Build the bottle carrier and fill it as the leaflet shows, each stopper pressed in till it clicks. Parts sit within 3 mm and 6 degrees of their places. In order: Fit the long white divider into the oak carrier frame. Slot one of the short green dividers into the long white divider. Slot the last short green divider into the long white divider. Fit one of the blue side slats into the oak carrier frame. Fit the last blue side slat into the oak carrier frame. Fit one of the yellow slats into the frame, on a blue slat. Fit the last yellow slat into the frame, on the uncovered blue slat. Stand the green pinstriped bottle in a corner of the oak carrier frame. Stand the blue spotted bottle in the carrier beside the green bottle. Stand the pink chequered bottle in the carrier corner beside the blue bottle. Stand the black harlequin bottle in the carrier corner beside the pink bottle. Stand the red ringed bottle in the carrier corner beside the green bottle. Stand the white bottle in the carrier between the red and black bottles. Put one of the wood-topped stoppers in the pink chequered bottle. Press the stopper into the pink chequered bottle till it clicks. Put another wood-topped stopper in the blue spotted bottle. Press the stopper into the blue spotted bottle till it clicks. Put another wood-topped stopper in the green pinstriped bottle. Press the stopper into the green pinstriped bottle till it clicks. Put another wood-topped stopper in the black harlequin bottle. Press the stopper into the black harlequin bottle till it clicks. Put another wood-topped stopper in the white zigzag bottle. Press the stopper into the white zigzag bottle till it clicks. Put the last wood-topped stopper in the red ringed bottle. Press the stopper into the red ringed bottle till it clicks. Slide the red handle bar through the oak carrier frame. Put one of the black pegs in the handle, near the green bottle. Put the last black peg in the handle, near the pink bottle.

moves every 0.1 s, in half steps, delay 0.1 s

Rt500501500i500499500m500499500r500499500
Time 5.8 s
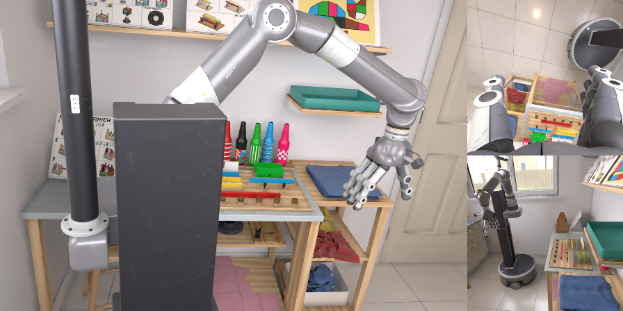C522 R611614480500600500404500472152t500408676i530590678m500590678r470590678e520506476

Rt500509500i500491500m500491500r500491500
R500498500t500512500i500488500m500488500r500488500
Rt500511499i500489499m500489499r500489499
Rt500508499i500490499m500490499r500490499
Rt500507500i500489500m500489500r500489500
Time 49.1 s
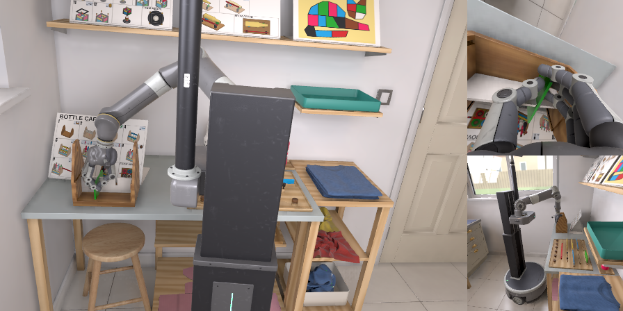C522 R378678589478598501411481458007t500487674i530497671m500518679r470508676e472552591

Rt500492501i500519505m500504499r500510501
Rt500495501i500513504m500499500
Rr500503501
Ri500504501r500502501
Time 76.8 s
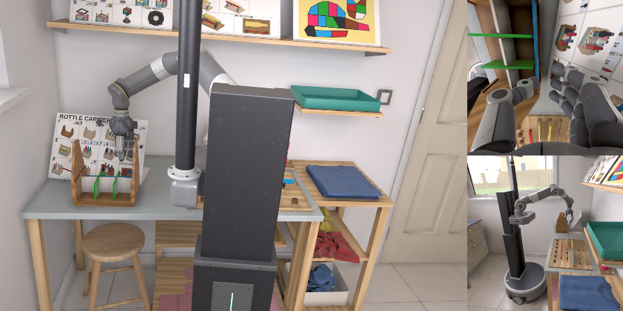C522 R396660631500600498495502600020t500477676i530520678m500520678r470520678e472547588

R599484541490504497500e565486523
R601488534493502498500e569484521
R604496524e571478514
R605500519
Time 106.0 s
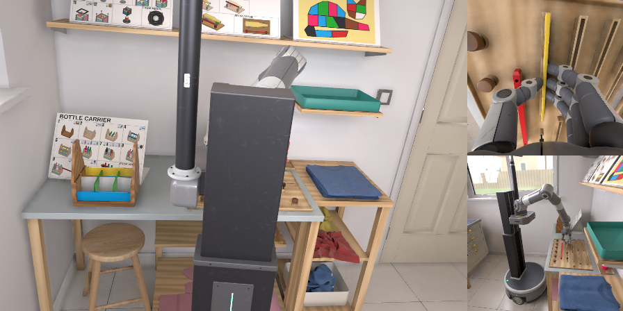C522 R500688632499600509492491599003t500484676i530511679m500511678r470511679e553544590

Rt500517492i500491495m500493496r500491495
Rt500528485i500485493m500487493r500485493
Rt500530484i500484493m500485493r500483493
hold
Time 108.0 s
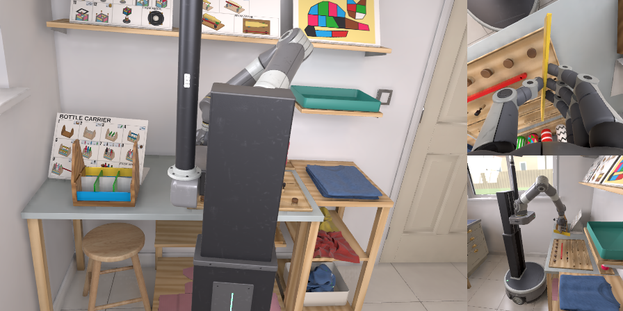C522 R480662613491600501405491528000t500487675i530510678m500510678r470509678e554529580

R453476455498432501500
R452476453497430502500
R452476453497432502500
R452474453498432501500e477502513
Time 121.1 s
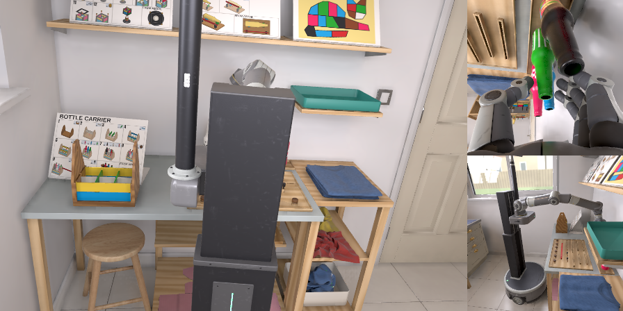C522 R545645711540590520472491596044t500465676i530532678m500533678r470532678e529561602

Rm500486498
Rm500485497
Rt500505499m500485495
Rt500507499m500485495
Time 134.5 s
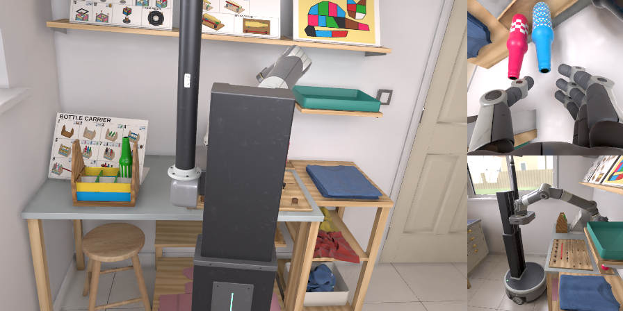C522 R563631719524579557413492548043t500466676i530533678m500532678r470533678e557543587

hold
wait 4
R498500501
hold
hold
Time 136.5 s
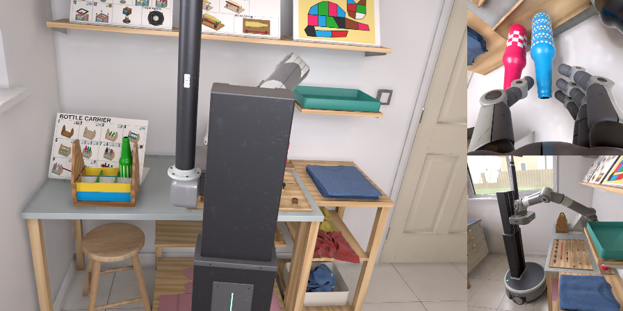C522 R563645719524579557412492548043t500466676i530533678m500532678r470533678e557550590

Rt500510500m500489500
Rm500486498
Rm500486498
Rm500485497
Rt500505499m500484495
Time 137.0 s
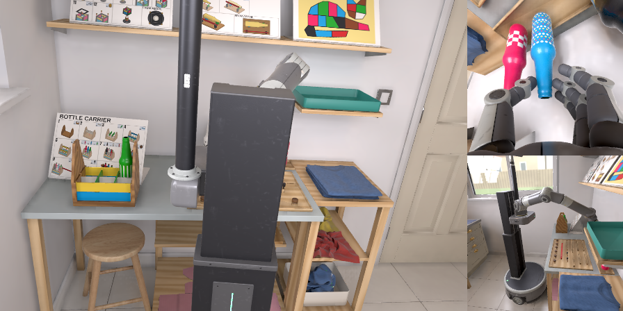C522 R563645719524579557412492548027t500473677i530533678m500523678r470533678e557550590

Rt500508498
Rt500511496m500486494
Rt500514495
Rt500517493
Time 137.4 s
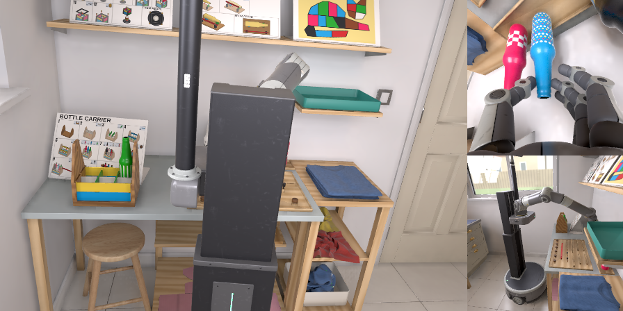C522 R563645719524579557412492548025t500472677i530533678m500521678r470533678e557550590

Rt500519493
hold
hold
R500492500
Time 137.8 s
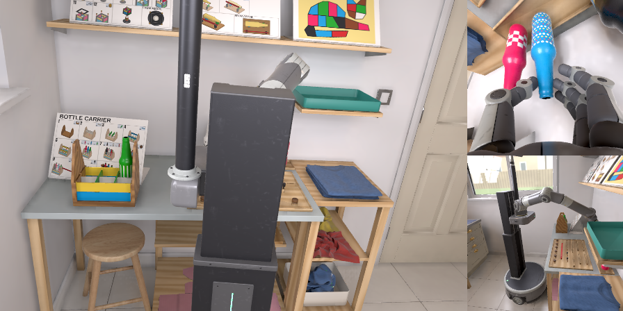C522 R563645719524579557412492548024t500476675i530533678m500524678r470533678e557550590

R500484500
R500472500
R498464497
R497462492500502500500
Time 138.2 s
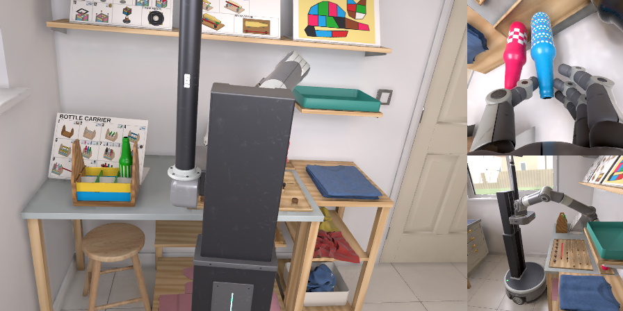C522 R563641719524579557412492548024t500477675i530533678m500524678r470533678e557549589

R493464488500504500500e502474489
R485470481500506500500
R479476473500506500500
R473482461500506500500
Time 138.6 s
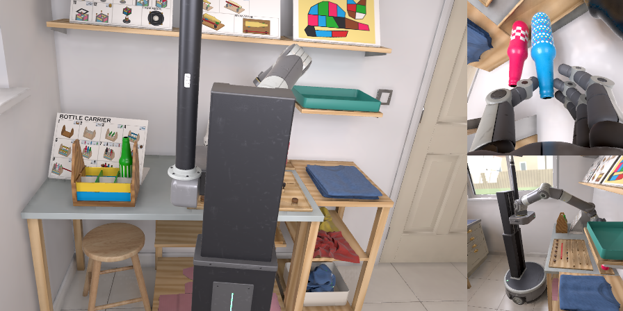C522 R561634715526579556414492550024t500477675i530533678m500525678r470533678e557543587

R467484453500508500500
R458484444500508500500
R447486437500510500500e480448477
R438486432497510500500
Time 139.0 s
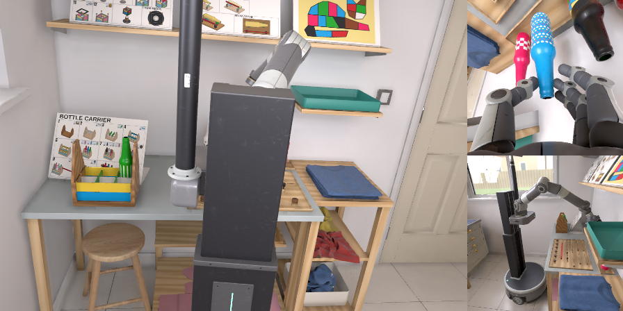C522 R552631704529578556417491555024t500477675i530533678m500525678r470533678e554531582

R431486432497508500500
R425486434500508500500
R419486436500510500500
R415486441497508500500
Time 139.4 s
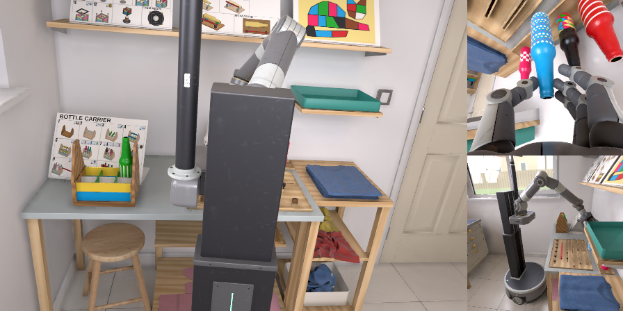C522 R537628689532578554421491560024t500477675i530533678m500525678r470533678e547520577

R410486445498508501500e460474490
R409484449498508501500e461478492
R408480452498506501500e455480494
R402478454500504500500e454482495
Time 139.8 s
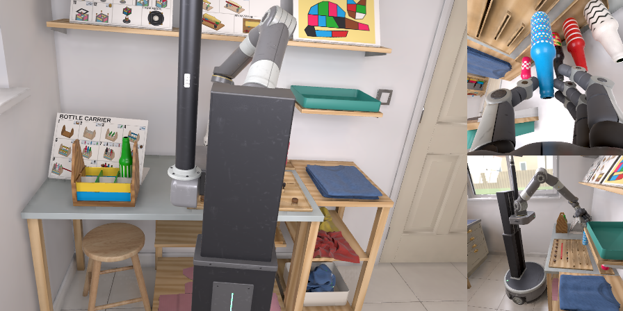C522 R517625677535578552425491565024t500477675i530533678m500525678r470533678e537513575

R403478455500506500500
R405478457498506501500
R404476460500504503500
R404474460501504502500
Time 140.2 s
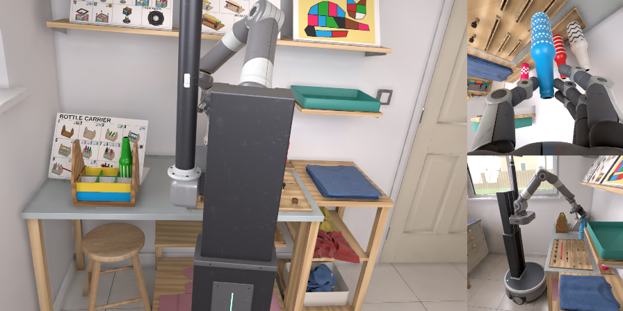C522 R496620668536578551427490568024t500477675i530533678m500525678r470533678e527509573

R406476459500506500500e453496501
R405474461500506500500e452500503
R407474463500506500500e450502500
R405472461500504500500e447502500
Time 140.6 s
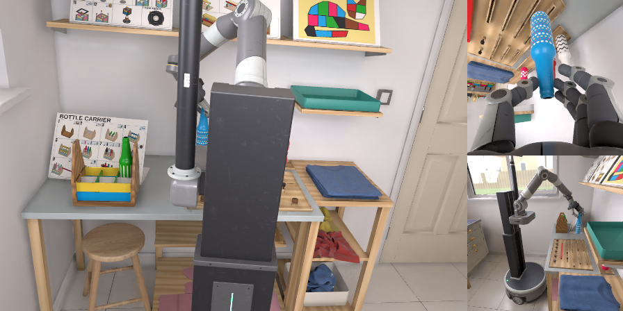C522 R475615659538578550430489570024t500477675i530533678m500525678r470533678e516508573

R404472463500504500500
R404472463500504500500
R405474464500506500500
R403474465500506500500
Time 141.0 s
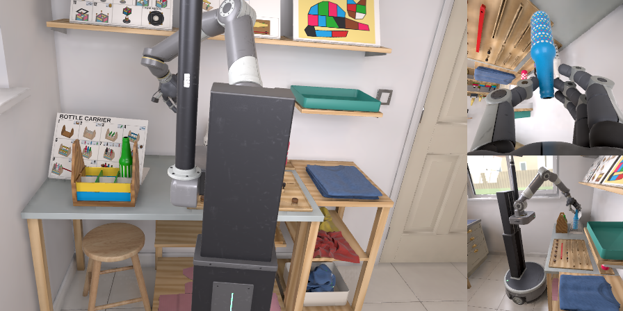C522 R453608651539578548432489573024t500477675i530533678m500525678r470533678e503508573

R403474465500504500500e438520502
R403476468500504500500e437524503
R403478471500504500500e429526499
R401480475e424530495
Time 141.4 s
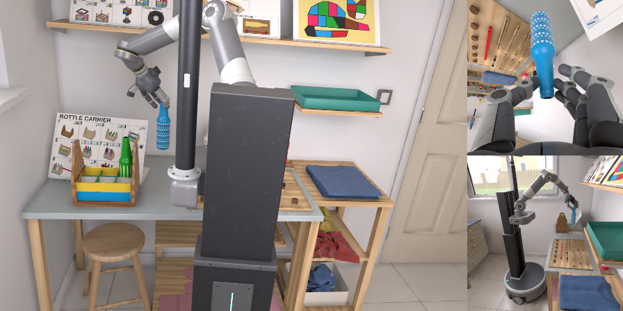C522 R431603643541578546435489576024t500477675i530533678m500525678r470533678e489513573

R399486476502502499500
R401490475501504502500
R404492473
R411498472502502499500
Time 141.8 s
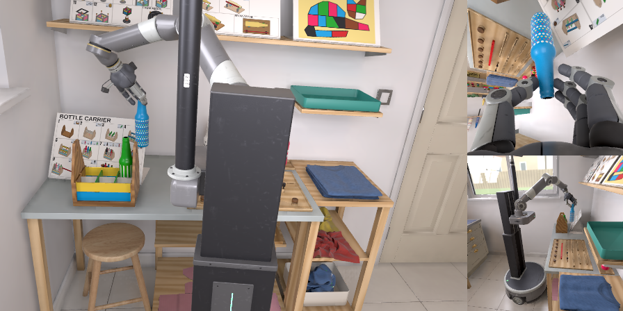C522 R409600638542579545438489577024t500477675i530533678m500525678r470533678e471521571

R416502468502502499500
R424508462
R436512456501502502500e449540479
R450516450
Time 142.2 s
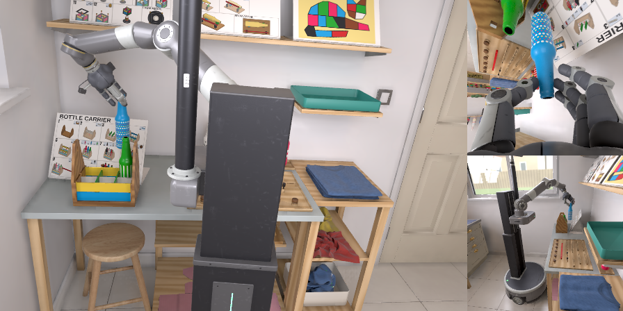C522 R391602630543578545439489578024t500477675i530533678m500525678r470533678e454531566

R461520449500502500500
R473524448502504499500
R480528450
R489530458500502500500
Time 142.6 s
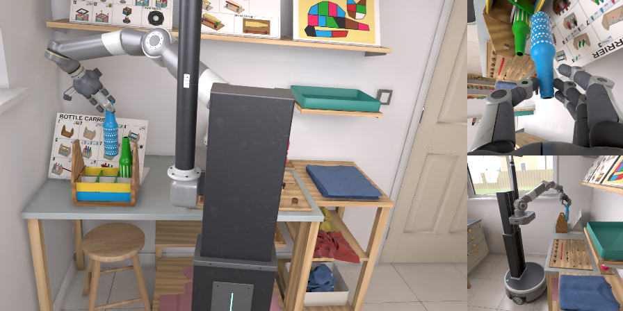C522 R383607619545578544441488580024t500477675i530533678m500525678r470533678e446536561

R496530465
R501524474
R501520482
R502516489
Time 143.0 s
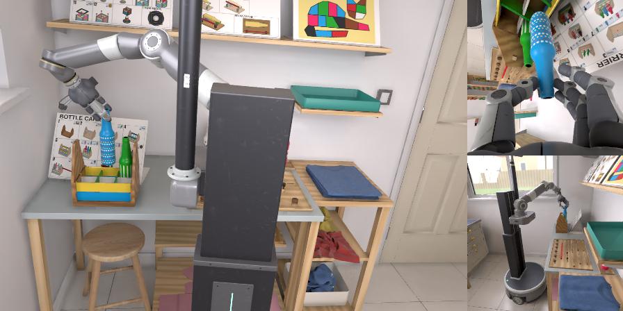C522 R382613612545578544441489580024t500477675i530533678m500525678r470533678e444537560

R502514496498502501500
hold
R501502502
hold
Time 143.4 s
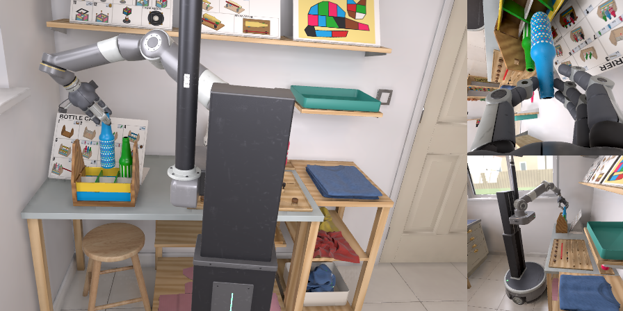C522 R382616611545578543442489581024t500477675i530533678m500525678r470533678e444538560

hold
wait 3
R502498499
hold
hold
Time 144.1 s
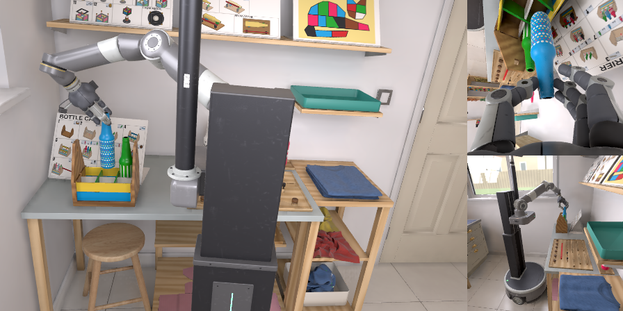C522 R382616611545578543442489581024t500477675i530533678m500525678r470533678e444538560

R503504500
R504512499
R503518498
R502520499503500500500e500510510
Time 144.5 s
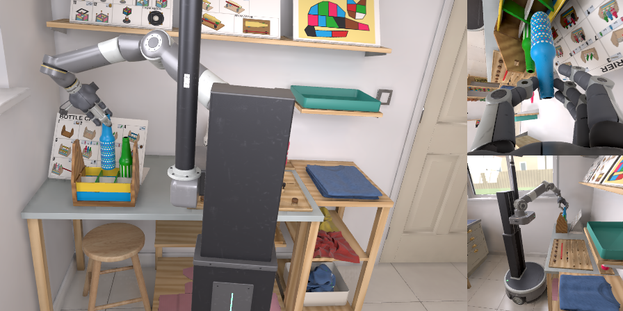C522 R382618611545578543442489581024t500477675i530533678m500525678r470533678e445538561

R502524499
R503528500
R503530500
R502532499
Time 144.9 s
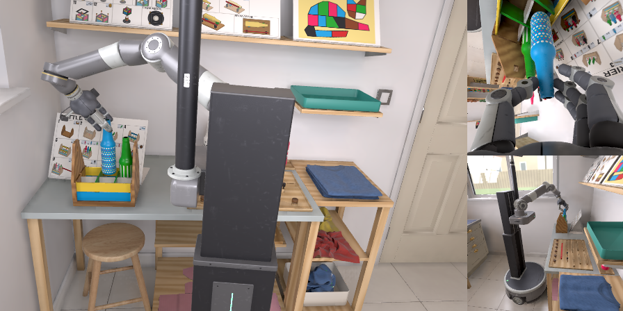C522 R383624611545578544442488581024t500477675i530533678m500525678r470533678e445541563

R502542499
R502550499
R500550500
R500546500
